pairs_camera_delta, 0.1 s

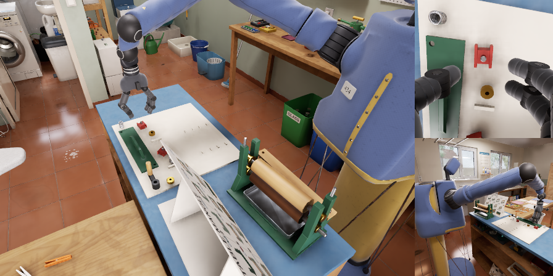R -295 -118 1134, 1 78 62, 81 -37 45, 57, tips 0 -40 176, 15 39 178, -15 39 178. Base. Camera 1595, 0 -78 -62

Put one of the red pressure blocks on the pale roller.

position x=-1 y=+5 z=+5 rotation rx=+0.0 ry=-0.4 rz=-0.4 grip=-10 thumb thumb_x=+0 thumb_y=+5 thumb_z=-1 index index_x=+0 index_y=-4 index_z=-1 middle middle_x=+0 middle_y=-4 middle_z=-1 | base forward=+0 left=+0 turn_left=+0.0
